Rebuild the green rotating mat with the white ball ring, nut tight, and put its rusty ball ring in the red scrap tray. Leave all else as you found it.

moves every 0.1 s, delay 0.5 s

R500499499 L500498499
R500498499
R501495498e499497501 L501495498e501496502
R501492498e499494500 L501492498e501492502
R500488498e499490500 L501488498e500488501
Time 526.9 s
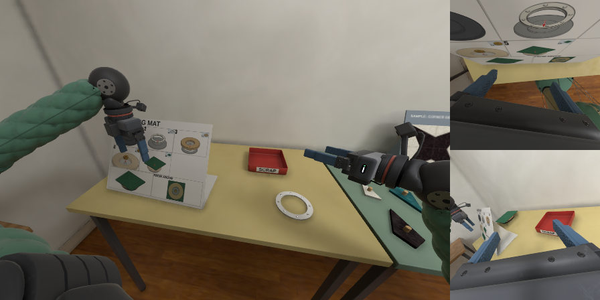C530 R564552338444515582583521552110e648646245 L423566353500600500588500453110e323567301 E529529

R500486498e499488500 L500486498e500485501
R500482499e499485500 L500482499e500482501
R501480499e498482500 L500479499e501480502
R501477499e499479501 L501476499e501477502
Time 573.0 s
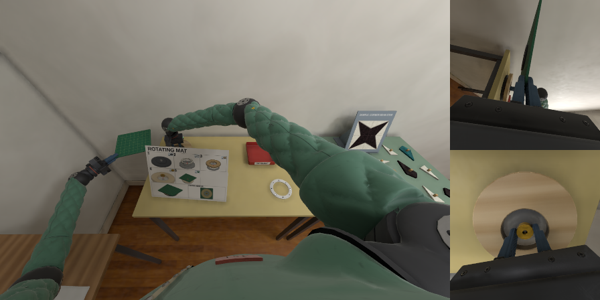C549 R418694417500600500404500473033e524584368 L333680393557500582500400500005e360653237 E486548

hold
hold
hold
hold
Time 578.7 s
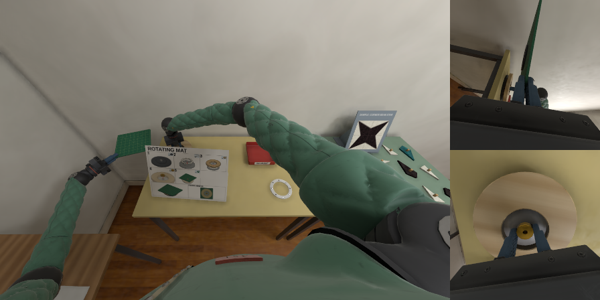C549 R419694417500600500580500560032e524583368 L333680393557500582500400500005e360653237 E486548

R502498499500445500500
R502498499500445500500
R502498499500445500500
R501498499500445500500
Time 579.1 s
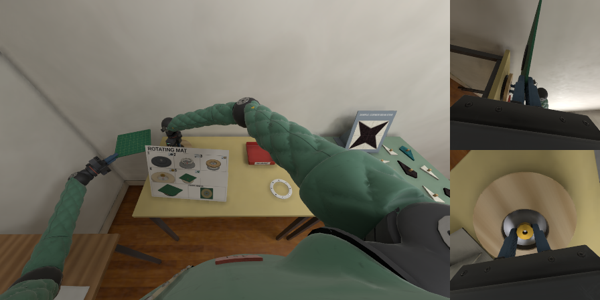C549 R419694417500600500521500598032e524584368 L333680393557500582500400500005e360653237 E486548

R501498499500446500500
R501498499500445500500
R502498499500445500500
R502498499500445500500
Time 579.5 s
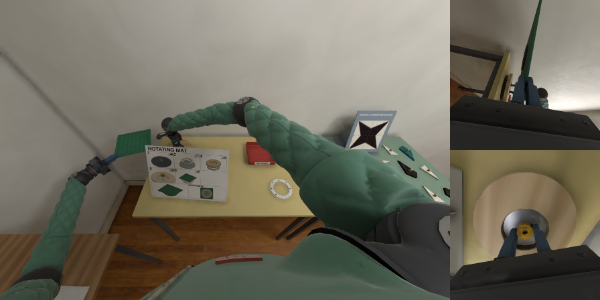C549 R419694417500600500443500582032e524583369 L333680393557500582500400500005e360653237 E486548

R502498499500446500500
R501498499500445500500
R501498499500449500511
R501498499500467500500
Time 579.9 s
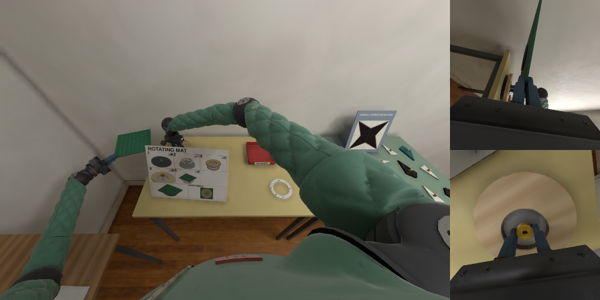C549 R418694417500600500401500514032e524584368 L333680393557500582500400500005e360653237 E486548

R501498499500488500500
hold
hold
hold
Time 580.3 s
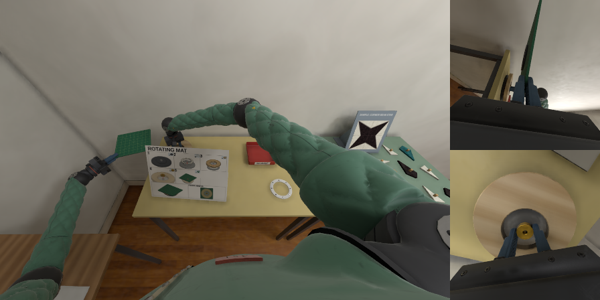C549 R419693417500600500422500437032e525584368 L333680393557500582500400500005e360653237 E486548

R502498499500523500500e486504495
R502498499500545500500
R501497499501554500500
R501498499500555500500
R501498499500556500500
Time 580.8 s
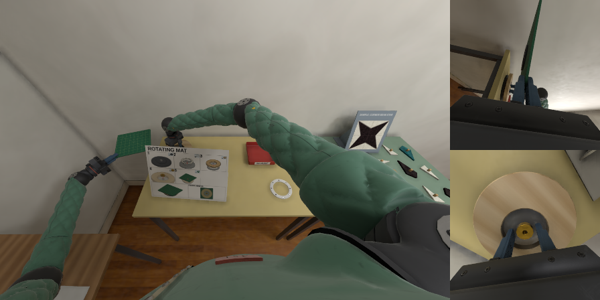C549 R419694417500600500444500417043e525584368 L333680393557500582500400500005e360653237 E486548

R502498499500555500500
R501498499500554500500
R501498499500554500500
R501498499500554500500
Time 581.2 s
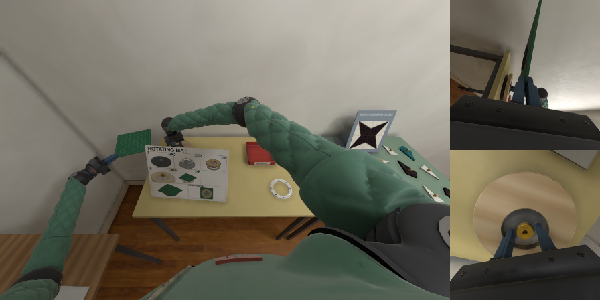C549 R419693417500600500410500457043e524583369 L333680393557500582500400500005e360653237 E486548

R502498499501556500500
R502498499501555500500
R501498499500556501500
R501498499500555501500e486505495
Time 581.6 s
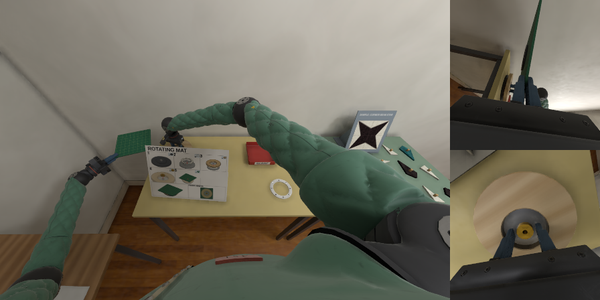C549 R419693417500600500408500538043e524583368 L333680393557500582500400500005e360653237 E486548

R502498499500556500500
R501497499500555500500
R501499498500555500500
R501498499500554500500
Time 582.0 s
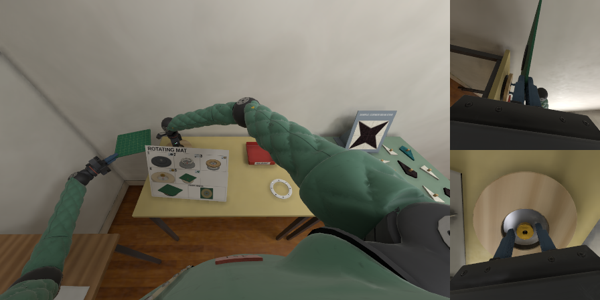C549 R419693417500600500464500593043e524583368 L333680393557500582500400500005e360653237 E486548

R502498499500554500500
R502498499500555500500
R501498499500555500500
R501498499500555500500
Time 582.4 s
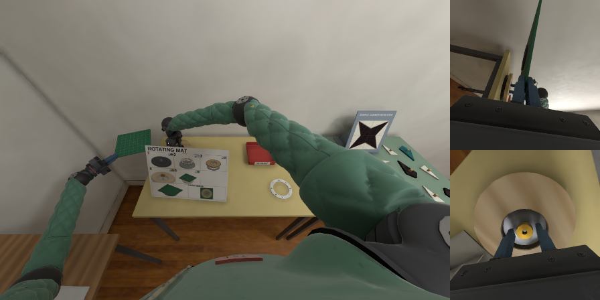C549 R419694417500600500545500589043e524582369 L333680393557500582500400500005e360653237 E486548

R501498499500555500500
R501498499500555500500
R501498499500555500500
R502498499500554500500
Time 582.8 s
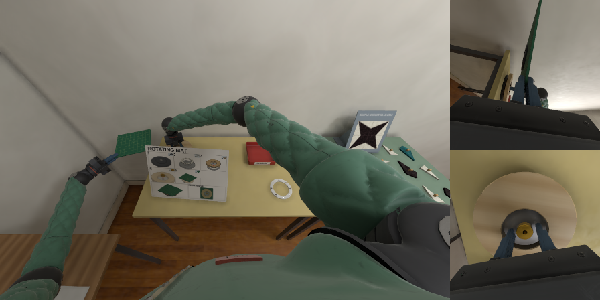C549 R419694417500600500596500529043e524582369 L333680393557500582500400500005e360653237 E486548

R502498499500555500500e485505495
R501498499500554500500
R500497499500550500500
R501498499500532500500
